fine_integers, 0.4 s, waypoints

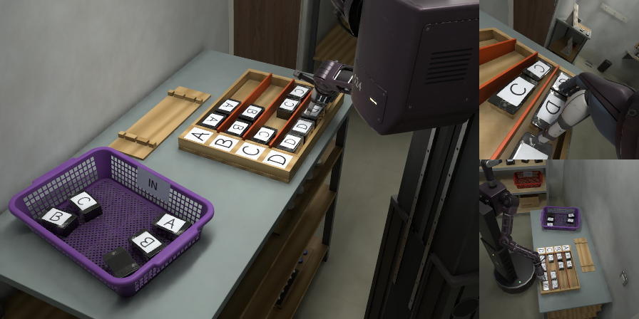R -42 -580 62, 19 -20 -96, -65 -76 2, 81, tips 14 -14 102, 18 87 105, 4 87 106, -11 86 103, -22 82 89. Base. Camera 516 708 924, -20 -77 -61, -97 25 1
-4216,-57953,6190,28139,-10393,3803,8060,1379,-1416,10186,1780,8725,10489,378,8659,10569,-1065,8563,10265,-2236,8162,8870,0,0,0

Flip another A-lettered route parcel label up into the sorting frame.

-3753,-57681,6866,28205,-10281,3821,8060,1311,-1294,10241,1779,8953,10425,380,9088,10464,-1061,9159,10158,-2345,9043,8403,-15,-16,1
